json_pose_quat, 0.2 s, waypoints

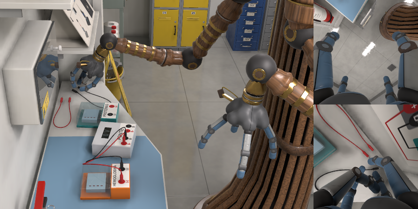R 770 -466 79, 51 -12 -85, -15 -99 5, 0, tips 0 34 121, 22 0 179, 0 45 179, -15 0 179. L 372 455 318, 9 -5 -99, -31 -95 2, 195, tips 0 110 179, 110 0 179, 0 -110 179, -110 0 179. Base. Camera 911 1438 1127, -23 -82 -52, -97 25 3
{"right": {"position": [0.770, -0.466, 0.079], "rotation": [0.045, 0.960, -0.065, 0.269], "gripper": 0.000, "thumb": [0.000, 0.034, 0.121], "index": [0.022, 0.000, 0.179], "middle": [0.000, 0.045, 0.179], "ring": [-0.015, 0.000, 0.179]}, "left": {"position": [0.372, 0.455, 0.318], "rotation": [0.020, 0.986, -0.157, 0.047], "gripper": 0.195, "thumb": [0.000, 0.110, 0.179], "index": [0.110, 0.000, 0.179], "middle": [0.000, -0.110, 0.179], "ring": [-0.110, 0.000, 0.179]}, "base": [0.000, 0.000, 0.000]}

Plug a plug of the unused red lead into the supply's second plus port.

{"right": {"position": [0.789, -0.460, 0.074], "rotation": [0.043, 0.962, -0.065, 0.262]}, "left": {"position": [0.372, 0.455, 0.317]}}
